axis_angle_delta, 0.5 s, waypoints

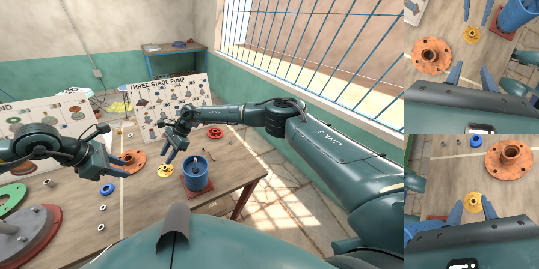R 472 86 79, -30 56 -77, 89 46 -1, 42. L 394 209 143, 20 -39 -90, -89 -45 0, 43. Base. Camera 111 -12 529, 72 -11 -68, -15 -99 0

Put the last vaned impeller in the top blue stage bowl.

right position: 0.0 0.0 0.0; rotation: 0.33 -0.42 -0.85 0.1
left position: 2.8 19.4 -3.3; rotation: 0.88 0.47 0.01 15.5
base: 0.0 0.0 0.0
